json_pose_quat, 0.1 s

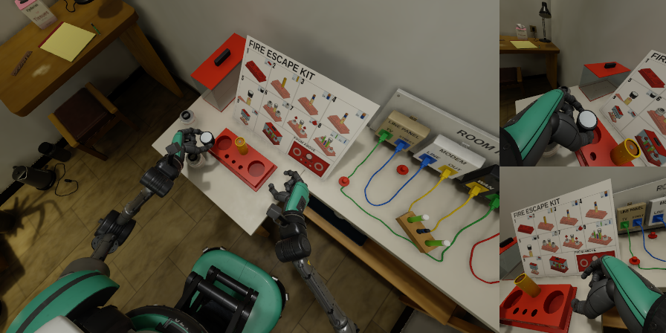R 567 -54 98, 32 72 -62, 91 -41 1, 28, tips 15 17 124, 15 76 125, 6 43 74, -10 41 66, -21 39 60. L 583 213 132, 64 -37 -67, -51 -86 0, 24, tips 15 -20 124, 15 -72 125, 6 -46 63, -10 -43 55, -22 -42 51. Base. Camera 401 -132 754, 24 26 -94, 44 -89 -13
{"right": {"position": [0.567, -0.054, 0.098], "rotation": [0.236, -0.753, -0.492, -0.369], "gripper": 0.028, "thumb": [0.015, 0.017, 0.124], "index": [0.015, 0.076, 0.125], "middle": [0.006, 0.043, 0.074], "ring": [-0.010, 0.041, 0.066], "little": [-0.021, 0.039, 0.060]}, "left": {"position": [0.583, 0.213, 0.132], "rotation": [0.105, 0.883, -0.240, 0.390], "gripper": 0.024, "thumb": [0.015, -0.020, 0.124], "index": [0.015, -0.072, 0.125], "middle": [0.006, -0.046, 0.063], "ring": [-0.010, -0.043, 0.055], "little": [-0.022, -0.042, 0.051]}, "base": [0.000, 0.000, 0.000]}

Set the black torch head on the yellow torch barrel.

{"right": {"ring": [-0.010, 0.040, 0.065], "little": [-0.022, 0.039, 0.059]}, "left": {"position": [0.595, 0.168, 0.152], "rotation": [0.114, 0.877, -0.259, 0.388], "gripper": 0.008, "thumb": [0.017, -0.043, 0.118], "index": [0.018, -0.050, 0.119], "middle": [0.006, -0.045, 0.064]}}
